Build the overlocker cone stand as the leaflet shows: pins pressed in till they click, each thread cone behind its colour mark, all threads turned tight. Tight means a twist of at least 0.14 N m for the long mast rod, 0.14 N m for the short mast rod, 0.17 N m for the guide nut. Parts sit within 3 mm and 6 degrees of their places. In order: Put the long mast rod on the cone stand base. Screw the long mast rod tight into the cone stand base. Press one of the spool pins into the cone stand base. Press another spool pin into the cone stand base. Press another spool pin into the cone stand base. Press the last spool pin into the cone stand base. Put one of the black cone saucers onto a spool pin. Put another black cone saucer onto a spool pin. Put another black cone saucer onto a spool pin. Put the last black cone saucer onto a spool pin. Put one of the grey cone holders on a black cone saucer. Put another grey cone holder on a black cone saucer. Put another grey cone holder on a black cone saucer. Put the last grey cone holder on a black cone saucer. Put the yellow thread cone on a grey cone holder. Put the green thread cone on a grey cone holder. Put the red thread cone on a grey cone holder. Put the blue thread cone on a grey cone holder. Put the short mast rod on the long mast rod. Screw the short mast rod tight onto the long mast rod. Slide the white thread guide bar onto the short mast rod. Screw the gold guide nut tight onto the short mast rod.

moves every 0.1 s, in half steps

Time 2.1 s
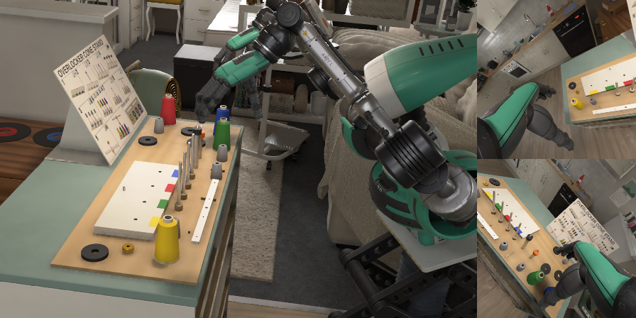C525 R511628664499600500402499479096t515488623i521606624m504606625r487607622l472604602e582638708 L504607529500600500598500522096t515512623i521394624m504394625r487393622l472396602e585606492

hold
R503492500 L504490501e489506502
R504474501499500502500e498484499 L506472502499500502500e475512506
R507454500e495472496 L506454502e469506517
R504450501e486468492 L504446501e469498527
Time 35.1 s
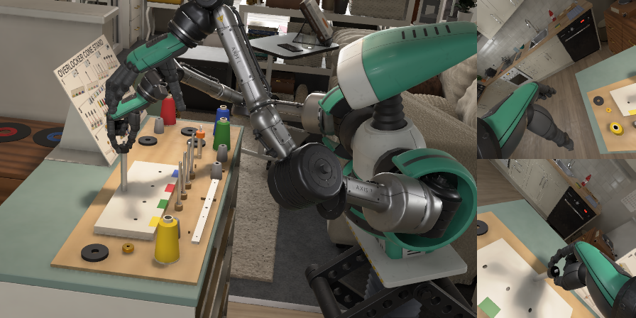C525 R442652584499600500401499488001t502535624i528557626m507545569r490541562l478540556e521641641 L467594499500600500599500515096t515512623i521394624m504394625r487393622l472396602e536608467

Rt515511498
Rt515512497
Rt514514496i494486494
Rt514515495i494485493
Rt514517494
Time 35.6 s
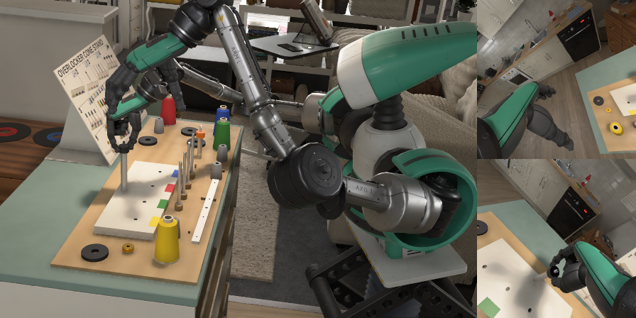C525 R442652584499600500401499488007t507530625i522561626m507545569r490541562l478540556e521641641 L467594499500600500599500515096t515512623i521394624m504394625r487393622l472396602e536608467

Ri496483493
Rt511519493
hold
Rt502499499i498502500
Rt501496500i500505500
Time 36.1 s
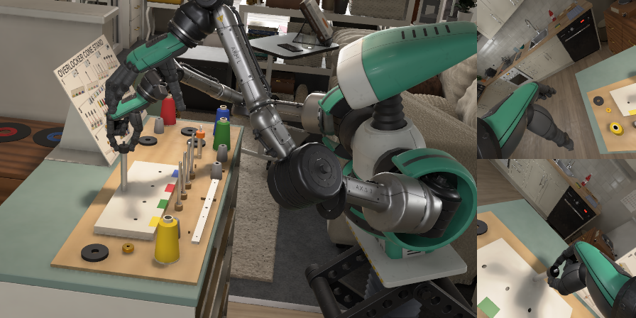C525 R442653584499600500401499488011t515528624i515562626m507545569r490541562l478540556e521641641 L467594499500600500599500515096t515512623i521394624m504394625r487393622l472396602e536608467

Rt499497500i501505500
Rt495499500i506503500
Rt489502500i510499500
Rt486506500i513494500
Rt489508500i510492500
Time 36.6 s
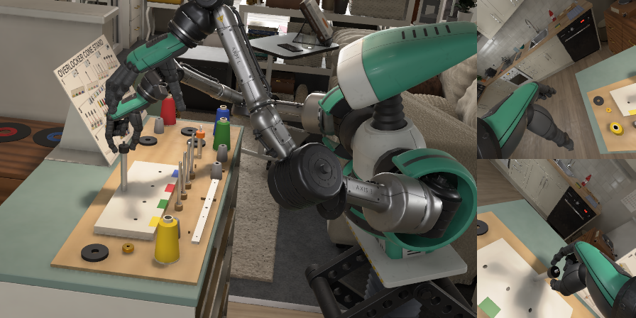C525 R442653583499600500401499488013t504527624i526565626m507545569r490541562l478540556e521641641 L467594499500600500599500515096t515512623i521394624m504394625r487393622l472396602e536608466

Rt498510500i503491499
Rt508514498i495487496
Rt513516497i491483494
Rt515511498i492487495
hold
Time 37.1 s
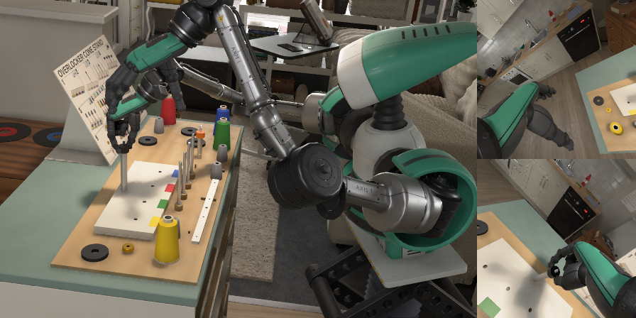C525 R442653583499600500401499488002t502534624i527558626m507545569r490541562l478540556e521641641 L467594499500600500599500515096t515512623i521394624m504394625r487393622l472396602e536608467

Rt515512498i494487495
Rt514514496i495487494
Rt514515495i495486494
Rt514517494i495485493
hold
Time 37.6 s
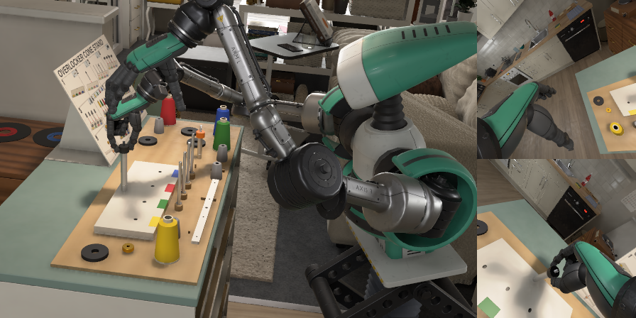C525 R442653584499600500401499488008t509530625i521561626m507545569r490541562l478540556e521641641 L467594499500600500599500515096t515512623i521394624m504394625r487393622l472396602e536608467

Rt511519493i497483493
Rt510520493
Rt503500499i498501500
Rt501497499i500504500
Rt500496499i500505500
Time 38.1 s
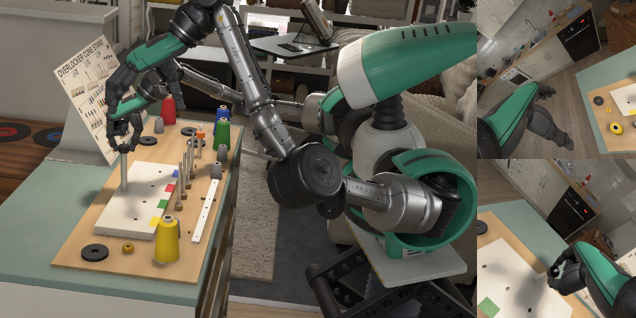C525 R442653584499600500401499488013t515527624i515564626m507545569r490541562l478540556e521641641 L467594499500600500599500515096t515512623i521394624m504394625r487393622l472396602e536608467

Rt497498500i503503500
Rt491501500i508500500
Rt487505500i513496500
Rt487507500i512493500
Rt494508500i506492499
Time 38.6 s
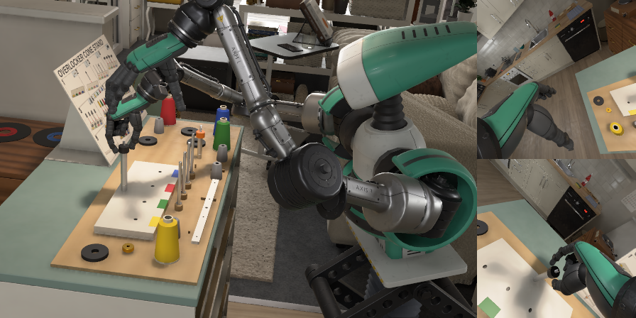C525 R442653584499600500401499488011t502528624i528563626m507545569r490541562l478540556e521641641 L467594499500600500599500515096t515512623i521394624m504394625r487393622l472396602e536608466

Rt504512500i498488498
Rt511516498i492484495
Rt513516497i492484494
Rt515510498i493487495
Rt515510498
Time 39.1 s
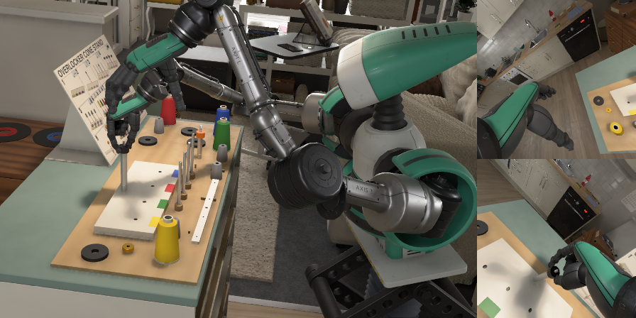C525 R442652584499600500401499488001t503535624i527557626m507545569r490541562l478540556e521641641 L467594499500600500599500515096t515512623i521394624m504394625r487393622l472396602e536608467

Rt515511497
Rt514513496i494486494
Rt514515495i493485493
Rt514516494
Rt513518494
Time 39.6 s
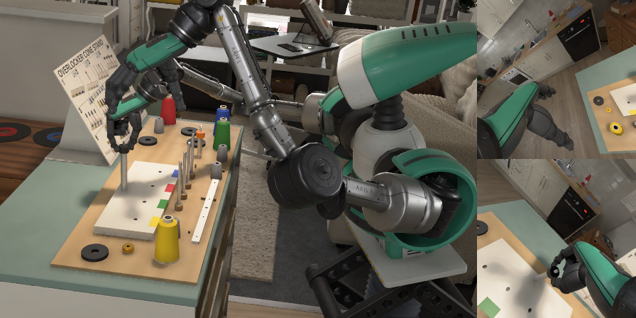C525 R442652584499600500401499488009t509529625i519562626m507545569r490541562l478540556e521641641 L467594499500600500599500515096t515512623i521394624m504394625r487393622l472396602e536608467

Rt512519493i499483493
hold
Rt502498500i498503500
Rt500496500i499505500
R501500498t498496500i501505500
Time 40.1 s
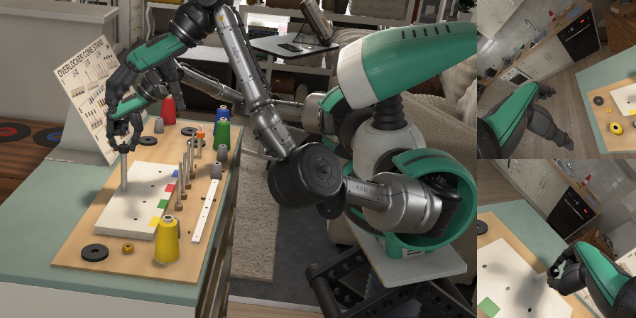C525 R442653584499600500401499488013t515526625i515565626m507545569r490541562l478540556e521641641 L467594499500600500599500515096t515512623i521394624m504394625r487393622l472396602e536608467

Rt493499500i506502500
Rt488503500i512498500
Rt486507500i514494500
Rt491508500i509492500
Rt500510499i501490498
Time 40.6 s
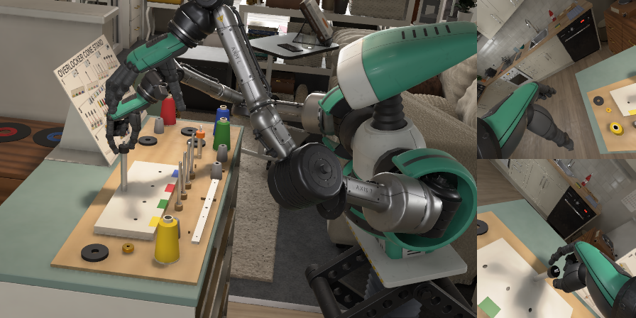C525 R442653584499600500401499488008t500530625i530562626m507545569r490541562l478540556e521641641 L467594499500600500599500515096t515512623i521394624m504394625r487393622l472396602e536608466

Rt509514498i493485496
Rt513516497i491483494
Rt515511499i493487496
Rt515511498
Ri494487494
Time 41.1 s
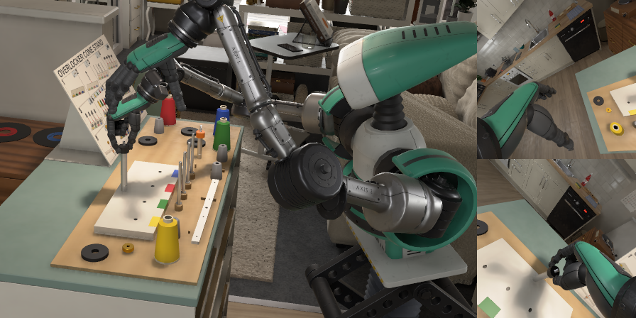C525 R442652584499600500401499488004t504533625i527559626m507545569r490541562l478540556e521641641 L467594499500600500599500515096t515512623i521394624m504394625r487393622l472396602e536608467

Rt514513496
Rt514515495i494485493
Rt513517494i495484493
Rt512518493i495483493
Rt511519493
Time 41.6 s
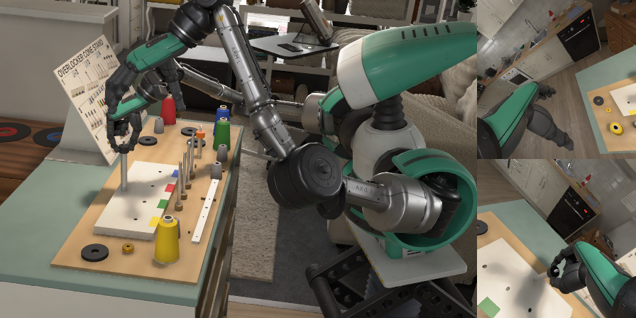C525 R442653584499600500401499488009t511529625i519562626m507545569r490541562l478540556e521641641 L467594499500600500599500515096t515512623i521394624m504394625r487393622l472396602e536608467

Rt510520493i499482494
Rt502500499i499502500
Rt500497499i500505500
Rt499496500
Rt495498500i504503500
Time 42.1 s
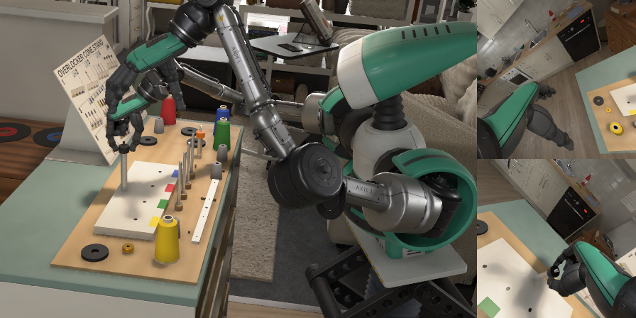C525 R442653584499600500401499488015t515526624i515566626m507545569r490541562l478540556e521641641 L467594499500600500599500515096t515512623i521394624m504394625r487393622l472396602e536608467

Rt490501500i510499500
Rt486505500i513495500
Rt488507500i512493500
Rt496509500i504492499
Rt506513499i496487497
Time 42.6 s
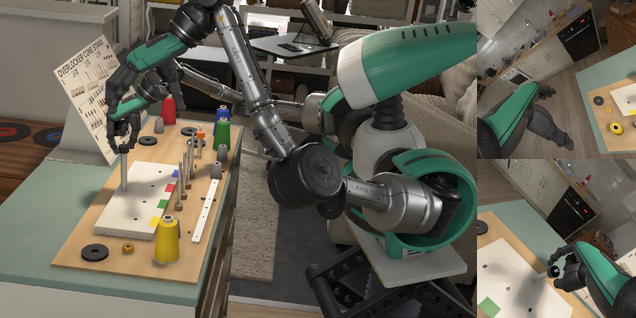C525 R442653584499600500401499488006t500531624i531560626m507545569r490541562l478540556e521641641 L467594499500600500599500515096t515512623i521394624m504394625r487393622l472396602e536608466

Rt512517497i491483494
Rt515511498i493486495
Ri494487495
Rt515511498i494487495
Rt514513497i493486494
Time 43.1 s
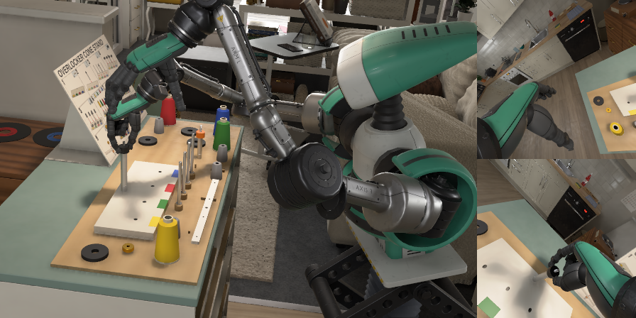C525 R442653584499600500401499488004t504533625i527558626m507545569r490541562l478540556e521641641 L467594499500600500599500515096t515512623i521394624m504394625r487393622l472396602e536608467

Rt514514496
Rt514516494i494485493
Rt514517494i495484493
Ri495483493
Rt511519493
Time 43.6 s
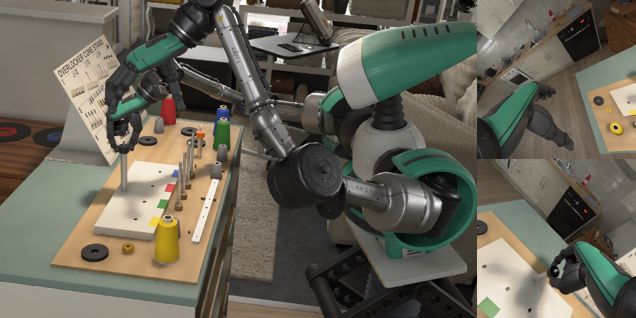C525 R442653584499600500401499488009t511529625i519562626m507545569r490541562l478540556e521641641 L467594499500600500599500515096t515512623i521394624m504394625r487393622l472396602e536608467

Rt503500499i496501500
Rt501498499i499503500
Rt500496500i500505500
Rt498498500i503503500
Rt492500500i507501500
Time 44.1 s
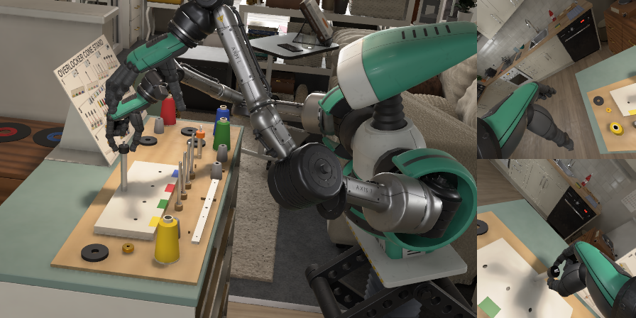C525 R442653584499600500401499488016t514525624i516567626m507545569r490541562l478540556e521641641 L467594499500600500599500515096t515512623i521394624m504394625r487393622l472396602e536608467

Rt487504500i512497500
Rt487507500i513494500
Rt493508500i508492500
Rt502511499i499489498
Rt510515498i492484495
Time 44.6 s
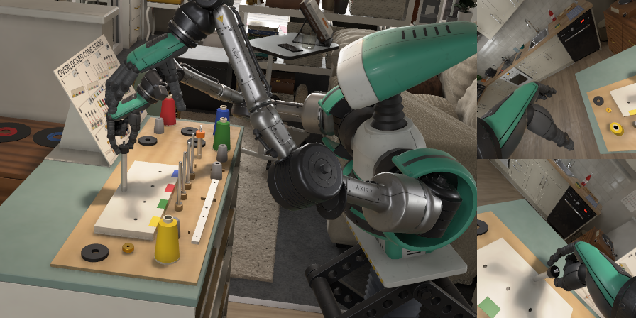C525 R442653584499600500401499488003t501533624i530558626m507545569r490541562l478540556e521641641 L467594499500600500599500515096t515512623i521394624m504394625r487393622l472396602e536608467

Rt513516497i491483494
Rt515511498i494487495
Ri494487495
Rt515512497i494487494
Rt514514496i494486493
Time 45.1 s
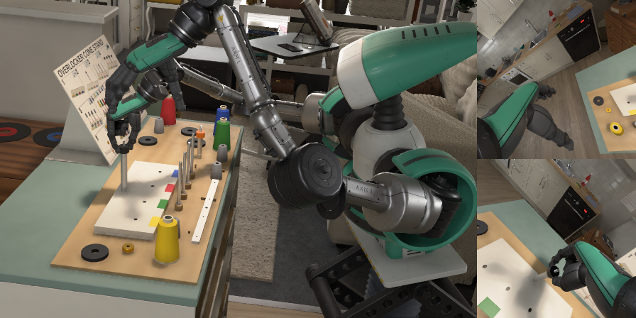C525 R442653584499600500401499488005t506532625i525560626m507545569r490541562l478540556e521641641 L467594499500600500599500515096t515512623i521394624m504394625r487393622l472396602e536608467

Rt513516495i494485493
Rt512517494i495484493
Rt512518493
Ri498482493
Rt509520493i500482494
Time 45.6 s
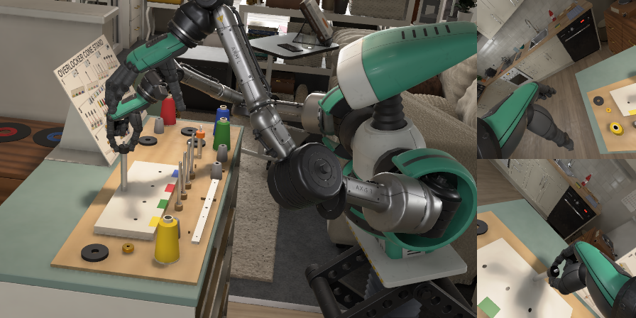C525 R442653584499600500401499488010t514529625i517562626m507545569r490541562l478540556e521641641 L467594499500600500599500515096t515512623i521394624m504394625r487393622l472396602e536608467

Rt501499500i498502500
Rt500496499i500505500
Rt499496500i501505500
Rt494498500i505502500
R500500500t489502500i511498500
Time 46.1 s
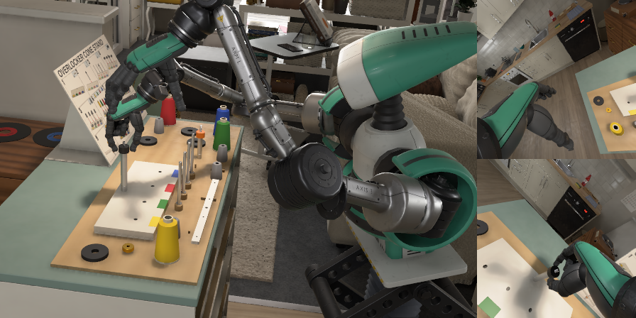C525 R442653583499600500401499488016t514525624i517567626m507545569r490541562l478540556e521641641 L467594499500600500599500515096t515512623i521394624m504394625r487393622l472396602e536608466

Rt485506500i513494500
Rt489508500i510493500
Rt498510500i503491499
Rt508514498i495486496
Rt513517497i491483494
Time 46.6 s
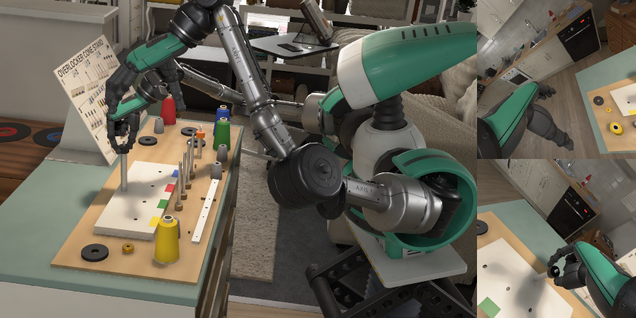C525 R442653584499600500401499488001t501535624i529557625m507545569r490541562l478540556e521642641 L467594499500600500599500515096t515512623i521394624m504394625r487393622l472396602e536608467

Rt515511498i492487495
hold
Rt515512498i495487495
Rt514514496i495486494
Rt514515495
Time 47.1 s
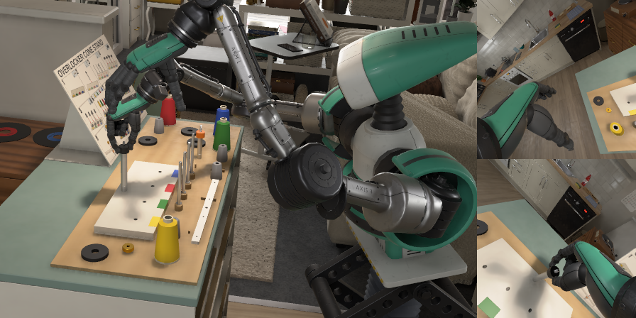C525 R442653584499600500401499488005t505532625i525559626m507545569r490541562l478540556e521641641 L467594499500600500599500515096t515512623i521394624m504394625r487393622l472396602e536608467

Rt514516494i494485493
Rt513517494
Rt512519493i496483493
hold
Rt503500499i498501500
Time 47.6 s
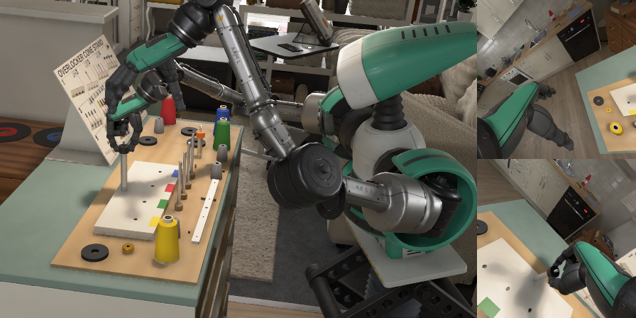C525 R442653584499600500401499488010t514528625i515562625m507545569r490541562l478540556e521642641 L467594499500600500599500515096t515512623i521394624m504394625r487393622l472396602e536608467

Rt501497499i500504500
Rt500496500i500505500
Rt497498500i503503500
Rt491501500i508500500
Rt487505500i513496500
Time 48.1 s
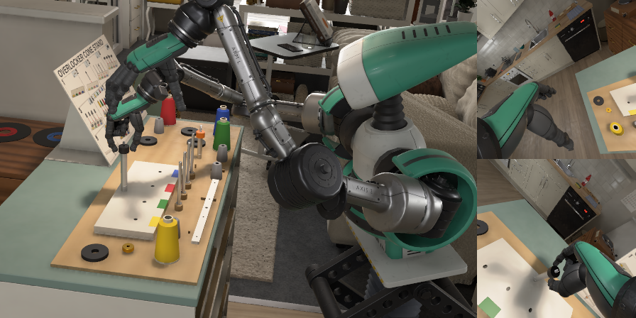C525 R442653583499600500401499488016t511525624i519567626m507545569r490541562l478540556e521642641 L467594499500600500599500515096t515512623i521394624m504394625r487393622l472396602e536608466

Rt487507500i512493500
Rt494508500i506492500
Rt504512499i498488498
Rt512516498i493484495
Rt513516497i492484494
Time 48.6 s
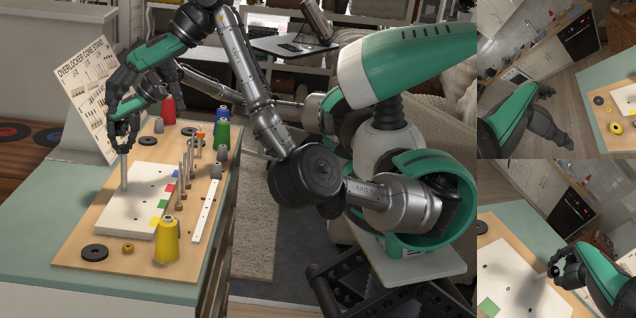C525 R442653584499600500401499488001t502535624i529557625m507545569r490541562l478540556e521642641 L467594499500600500599500515096t515512623i521394624m504394625r487393622l472396602e536608467

Rt515510499i493487495
Rt515510498
Rt515511497i493487494
Rt514513496i493486493
Rt514514495
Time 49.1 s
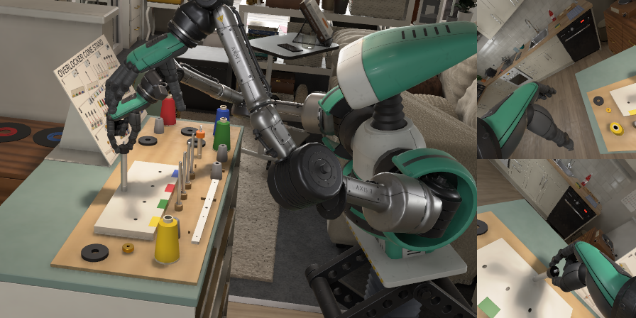C525 R442653584499600500401499488006t506532625i524560626m507545569r490541562l478540556e521641641 L467594499500600500599500515096t515512623i521394624m504394625r487393622l472396602e536608467

Rt514516494i495484493
hold
Rt511519493i497482493
Ri499482494
Rt502498500i498503500
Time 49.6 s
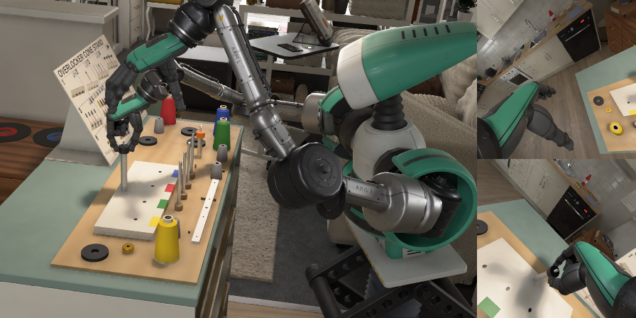C525 R442653584499600500401499488010t515529624i515562626m507545569r490541562l478540556e521642641 L467594499500600500599500515096t515512623i521394624m504394625r487393622l472396602e536608467

Rt500496500i500505500
Rt498496500i501505500
Rt493499500i506502500
Rt488503500i512497500
Rt486507500i513494500
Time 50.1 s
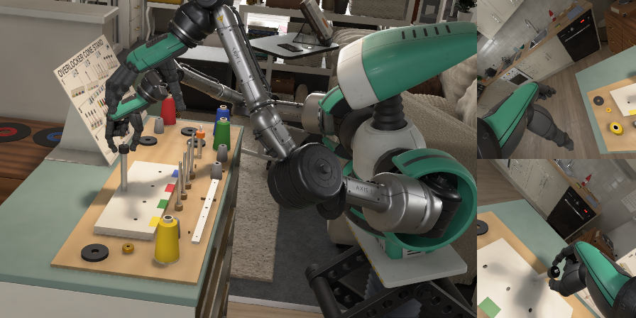C525 R442653583499600500401499488015t508526625i522567626m507545569r490541562l478540556e521642641 L467594499500600500599500515096t515512623i521394624m504394625r487393622l472396602e536608466

Rt491508499i509492499
Rt500510499i501490498
Rt509514498i494486496
Rt513516497i491483494
Rt515511499i493487496
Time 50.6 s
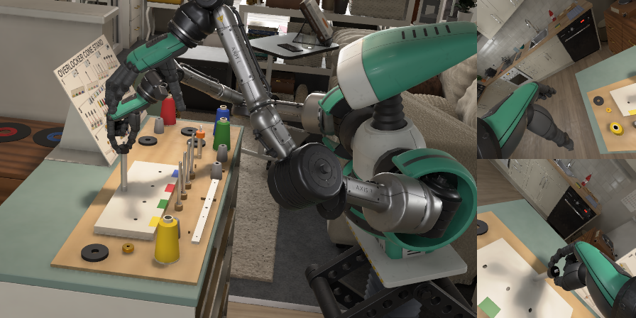C525 R442653583499600500401499488001t501535624i527557625m507545569r490541562l478540556e521642641 L467594499500600500599500515096t515512623i521394624m504394625r487393622l472396602e536608467

Rt515511498
Rt515512497i495487494
Rt514513496i494486493
Rt514515495i494485493
Ri494484493
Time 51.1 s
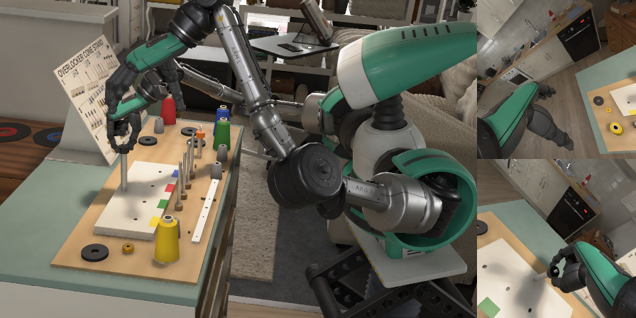C525 R442653584499600500401499488007t507531625i523560626m507545569r490541562l478540556e521641641 L467594499500600500599500515096t515512623i521394624m504394625r487393622l472396602e536608467

Rt513518494
Ri497483494
Rt510520493
Rt502500499i498502500
Rt500496499i500504500
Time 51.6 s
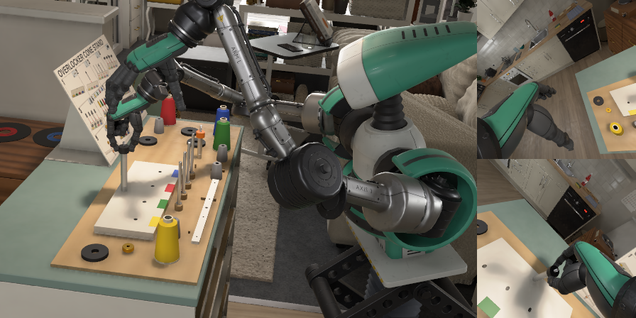C525 R442653584499600500401499488011t515528625i515563626m507545569r490541562l478540556e521642641 L467594499500600500599500515096t515512623i521394624m504394625r487393622l472396602e536608467

Ri500505500
Rt496498500i505503500
Rt490501500i510499500
Rt486505500i513495500
Rt487507500i511493500
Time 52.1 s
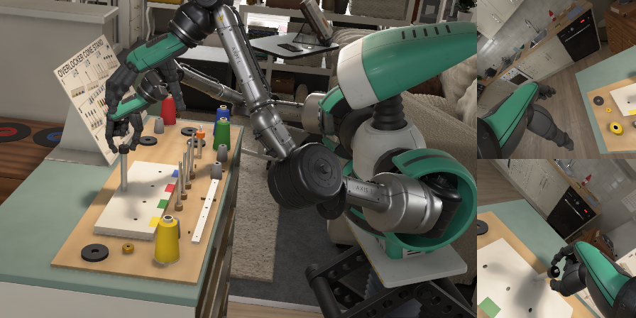C525 R442653583499600500401499488014t505526624i525565626m507545569r490541562l478540556e521642641 L467594499500600500599500515096t515512623i521394624m504394625r487393622l472396602e536608466

Rt496509500i504492499
Rt506513499i496487497
Rt513517497i492483494
Rt516511499i493487496
Rt515511498
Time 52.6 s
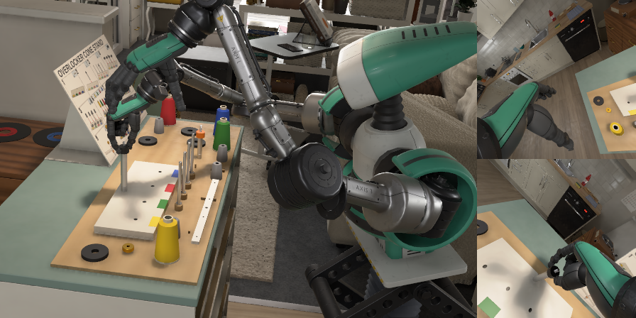C525 R442653584499600500401499488001t502535624i528557625m507545569r490541562l478540556e521642641 L467594499500600500599500515096t515512623i521394624m504394625r487393622l472396602e536608467

Ri493487495
Rt514513496i494486493
Rt514514495i494485493
Rt513516494i494485493
Rt513517494
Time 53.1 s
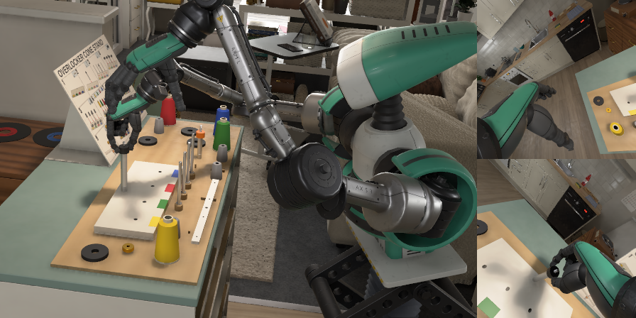C525 R442653584499600500401499488007t508530624i522561626m507545569r490541562l478540556e521642641 L467594499500600500599500515096t515512623i521394624m504394625r487393622l472396602e536608467

Rt512518494
Rt511520494i499483494
Rt504500500i497501500
R501500498t502498500i497503500
Rt501496499i499505499
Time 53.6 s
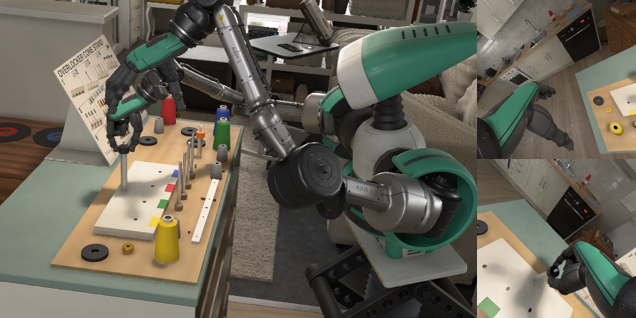C525 R442653584499600500401499488012t514527625i516564626m507545569r490541562l478540556e521642641 L467594499500600500599500515096t515512623i521394624m504394625r487393622l472396602e536608467

Rt499497499i502503499
Rt493500499i508501500
Rt487504500i512497501
Rt486507500i513493500
Rt492508500i507492499
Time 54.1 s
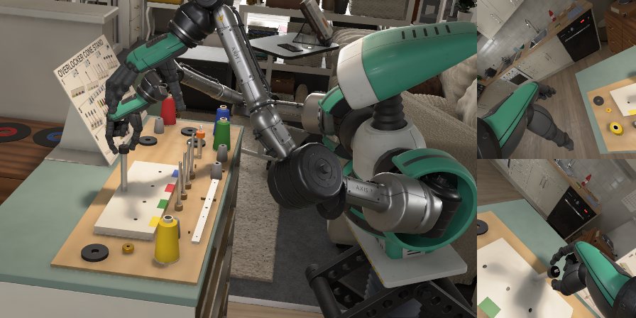C525 R442653584499600500401499488011t503528624i528564626m507545569r490541562l478540556e521642641 L467594499500600500599500515096t515512623i521394624m504394625r487393622l472396602e536608466

Rt502511500i499489498
Rt511515498i493485496
Rt513516497i491483494
Rt515510498i493487495
hold
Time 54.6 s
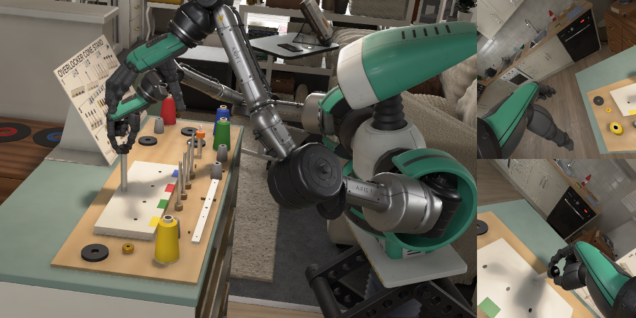C525 R442653583499600500401499488002t503535624i527558626m507545569r490541562l478540556e521642641 L467594499500600500599500515096t515512623i521394624m504394625r487393622l472396602e536608467

Rt515512497
Rt514513496i494486494
Rt514515495i493486493
Rt514516494
Rt513518494i495484493
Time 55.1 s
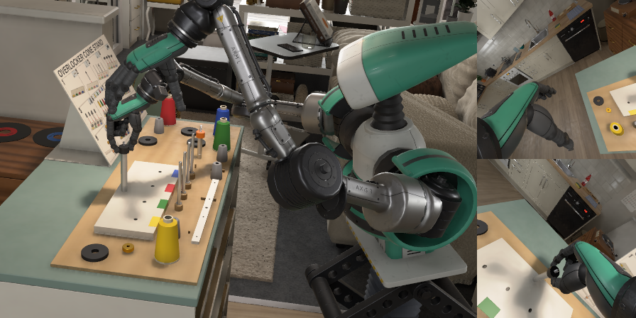C525 R442653584499600500401499488008t509530624i521561626m507545569r490541562l478540556e521642641 L467594499500600500599500515096t515512623i521394624m504394625r487393622l472396602e536608467

Rt512519494
hold
Rt502499499i498502500
Rt500496499i499505500
Rt499496499i500505500
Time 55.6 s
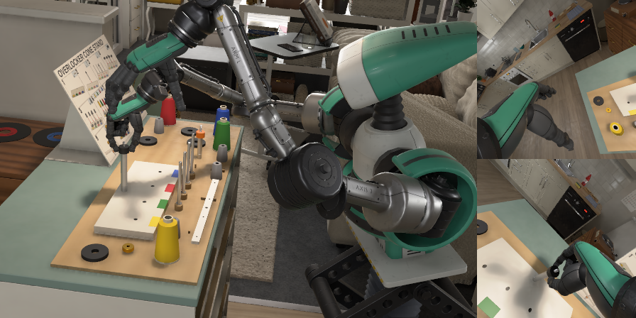C525 R442653584499600500401499488013t515526624i515565626m507545569r490541562l478540556e521642641 L467594499500600500599500515096t515512623i521394624m504394625r487393622l472396602e536608467

Rt494499500i505502500
Rt489502500i511498500
Rt486506500i513494500
Rt490508500i510493500
Rt498510500i503491499
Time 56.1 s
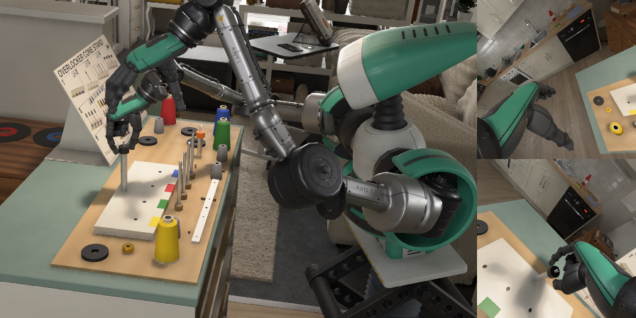C525 R442653584499600500401499488009t500529624i529562626m507545569r490541562l478540556e521642641 L467594499500600500599500515096t515512623i521394624m504394625r487393622l472396602e536608466

Rt507514499i495487497
Rt513516497i492483494
Rt515511498i493487495
hold
Rt515511498i493487495
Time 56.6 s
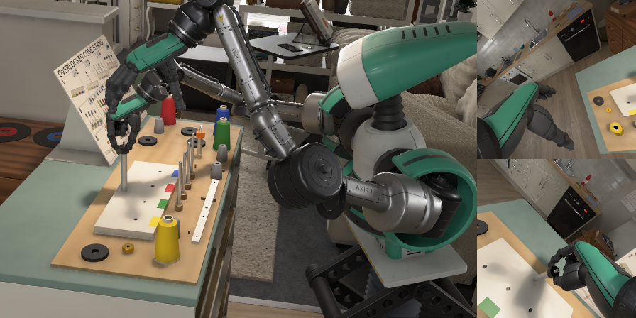C525 R442653584499600500401499488003t504533624i527558626m507545569r490541562l478540556e521642641 L467594499500600500599500515096t515512623i521394624m504394625r487393622l472396602e536608467

Rt514513496i493486494
Rt514515495
Rt514516494i494485493
Rt513518494
hold
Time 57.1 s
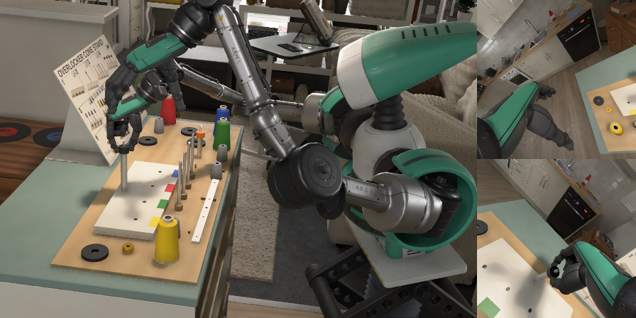C525 R442653584499600500401499488009t510529625i519561626m507545569r490541562l478540556e521642641 L467594499500600500599500515096t515512623i521394624m504394625r487393622l472396602e536608467

Rt510520494i499483494
Rt503500499i497501500
Rt502497499i498504500
Rt501496499i500505500
Rt497498500i503503500
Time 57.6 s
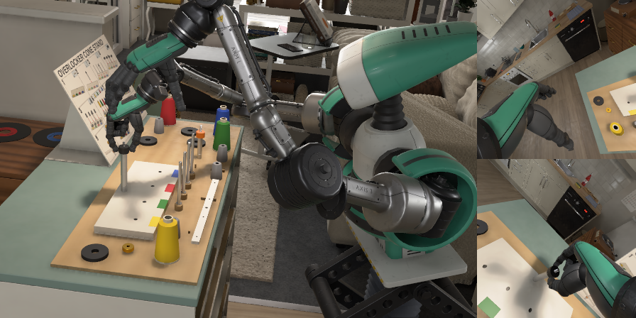C525 R442653584499600500401499488015t515526624i515566626m507545569r490541562l478540556e521642641 L467594499500600500599500515096t515512623i521394624m504394625r487393622l472396602e536608467

Rt491501500i509500500
Rt486505500i513496500
Rt487507500i512493500
Rt494508500i506492499
Rt504512499i497488497
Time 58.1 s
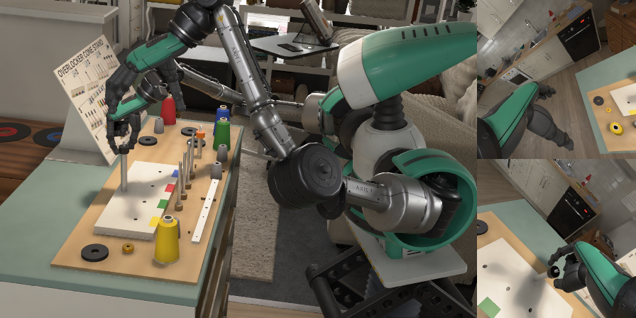C525 R442653584499600500401499488007t499531624i530560626m507545569r490541562l478540556e521642641 L467594499500600500599500515096t515512623i521394624m504394625r487393622l472396602e536608466

Rt512516498i492484495
Rt513516497i492484494
Rt515511498i494487495
Rt515511498i494487495
Rt515512497i493487494
